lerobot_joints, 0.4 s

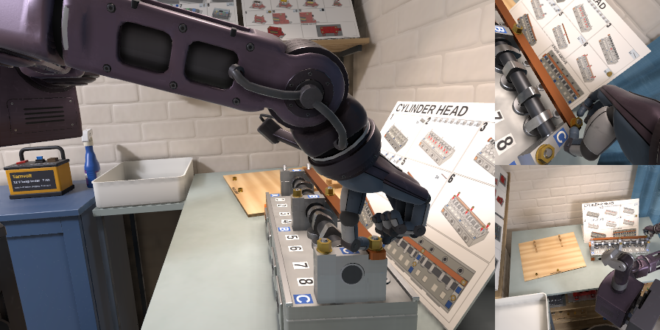R joints 88 126 -106 83 110 -38 -26, 159 -656 127, 0 1 -100, 89 -46 0, 10, tips 14 23 90, 15 56 92, 6 36 62, -8 34 55, -17 32 50. Torso joints 694. Base. Camera -168 -767 294, 73 65 -21, 65 -76 -5
{"j1.pos": 88.0, "j2.pos": 126.4, "j3.pos": -105.9, "j4.pos": 83.1, "j5.pos": 109.6, "j6.pos": -38.1, "j7.pos": -25.9, "grip.pos": 12, "thumb_x.pos": 13.9, "thumb_y.pos": 23.3, "thumb_z.pos": 90.0, "index_x.pos": 14.6, "index_y.pos": 55.5, "index_z.pos": 91.6, "middle_x.pos": 5.6, "middle_y.pos": 36.1, "middle_z.pos": 62.1, "ring_x.pos": -7.9, "ring_y.pos": 34.1, "ring_z.pos": 55.0, "little_x.pos": -17.5, "little_y.pos": 32.4, "little_z.pos": 50.0, "t1.pos": 693.6, "forward.pos": 0.0, "left.pos": 0.0, "turn_left.pos": 0.0}

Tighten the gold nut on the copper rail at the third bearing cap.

{"j1.pos": 87.9, "j2.pos": 126.4, "j3.pos": -105.9, "j4.pos": 83.1, "j5.pos": 109.6, "j6.pos": -38.0, "j7.pos": -25.8, "grip.pos": 4, "thumb_x.pos": 14.7, "thumb_y.pos": 23.2, "thumb_z.pos": 90.2, "index_x.pos": 15.3, "index_y.pos": 46.0, "index_z.pos": 91.7, "middle_x.pos": 5.6, "middle_y.pos": 36.1, "middle_z.pos": 62.2, "ring_x.pos": -8.0, "ring_y.pos": 33.8, "ring_z.pos": 54.6, "little_x.pos": -17.7, "little_y.pos": 32.9, "little_z.pos": 49.6, "t1.pos": 693.6, "forward.pos": 0.0, "left.pos": 0.0, "turn_left.pos": 0.0}
